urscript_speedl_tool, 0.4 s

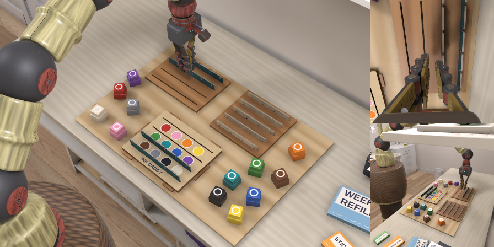R -76 1206 1212, 0 100 -1, 69 0 72, 10. Base. Camera 2109, -5 77 63, 100 7 0

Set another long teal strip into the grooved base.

speedl(in_tool([0.025, 0.042, 0.027, 0.00, 0.00, 0.00]), a=5)
rq_move(236)
set_base([0.000, 0.000, 0.000])
